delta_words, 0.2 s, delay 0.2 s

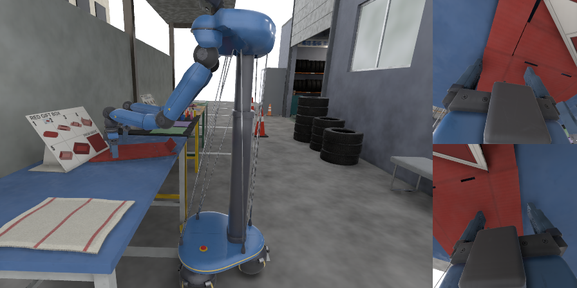R -601 389 1490, -12 98 -18, -37 13 92, 94. L -562 397 1232, -2 100 4, -51 -4 86, 94. Base. Camera 1232, 1 26 97, 100 -3 0

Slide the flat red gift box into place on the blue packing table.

R left 27 up 3 tipnear 8 cw 12 tipleft 5 L left 23 down 2 near 17 tipaway 2 cw 6 tipleft 1 B500500500
